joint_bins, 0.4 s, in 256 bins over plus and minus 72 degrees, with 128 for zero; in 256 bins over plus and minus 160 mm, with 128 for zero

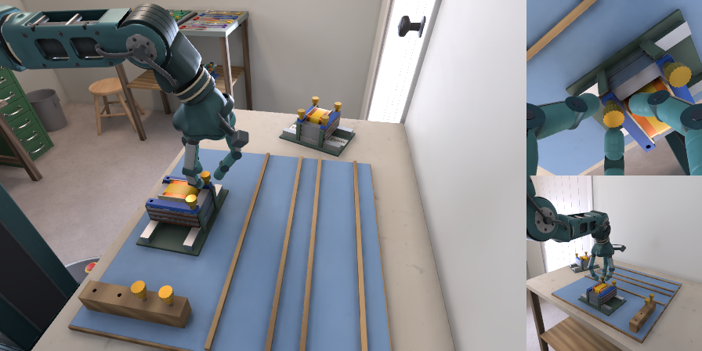R joints -12 23 68 9 -60 162, 534 102 102, -12 -7 -99, -88 -45 14, 31, tips 0 -24 153, 20 12 152, -20 12 152. Torso joints 837. Base. Camera 757 -287 455, -21 74 -64, 97 25 -3

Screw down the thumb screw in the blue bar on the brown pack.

133 135 117 162 101 43 55 128 129 128 128 128 128 128 128 128 128 128 128 128
